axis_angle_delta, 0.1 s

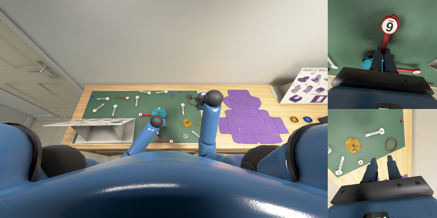R 457 -215 231, 43 0 -90, 90 -7 43, 28. L 387 39 50, 30 0 -96, 0 100 0, 10. Base. Head 0 62. Camera 95 0 830, 47 0 -88, 0 -100 0

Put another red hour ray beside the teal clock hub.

right position: 0.0 0.0 0.0
left position: 0.0 0.0 0.0; rotation: 0.32 -0.94 0.12 0.1; gripper: 2.8
base: 0.0 0.0 0.0
